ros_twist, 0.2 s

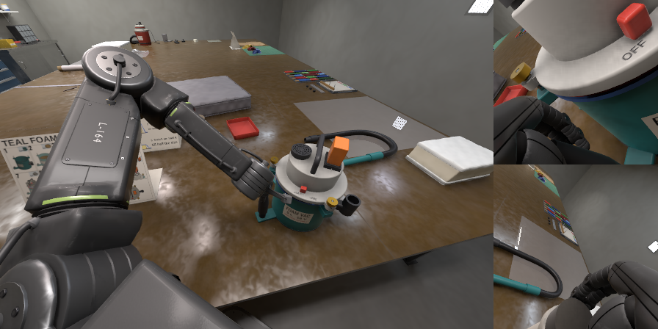R 544 -345 422, 26 5 -96, 94 19 26, 36, tips 12 13 104, 20 61 105, 5 62 105, -9 36 47, -18 35 42. L 433 133 139, 0 0 -100, -99 -13 0, 18, tips 13 -22 104, 20 -53 105, 5 -54 106, -9 -36 47, -18 -35 43. Base. Head 28 43. Camera 127 37 569, 65 34 -68, 46 -89 0

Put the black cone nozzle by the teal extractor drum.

right_twist: {linear: {x: 0.000, y: 0.000, z: 0.000}, angular: {x: 0.00, y: 0.00, z: 0.00}}
right_gripper: {position: 0.021}
right_thumb: {thumb_x: 0.000, thumb_y: 0.000, thumb_z: 0.000}
right_index: {index_x: 0.000, index_y: 0.000, index_z: 0.000}
right_middle: {middle_x: 0.000, middle_y: 0.000, middle_z: 0.000}
right_ring: {ring_x: 0.000, ring_y: 0.000, ring_z: 0.000}
right_little: {little_x: 0.000, little_y: 0.000, little_z: 0.000}
left_twist: {linear: {x: 0.000, y: -0.006, z: -0.026}, angular: {x: 0.06, y: -0.11, z: 0.48}}
left_gripper: {position: 0.003}
left_thumb: {thumb_x: 0.000, thumb_y: 0.000, thumb_z: 0.000}
left_index: {index_x: 0.000, index_y: 0.000, index_z: 0.000}
left_middle: {middle_x: 0.000, middle_y: 0.000, middle_z: 0.000}
left_ring: {ring_x: 0.000, ring_y: 0.000, ring_z: 0.000}
left_little: {little_x: 0.000, little_y: 0.000, little_z: 0.000}
cmd_vel: {linear: {x: 0.000, y: 0.000}, angular: {z: 0.00}}
head: {pan: 0.00, tilt: 0.00}
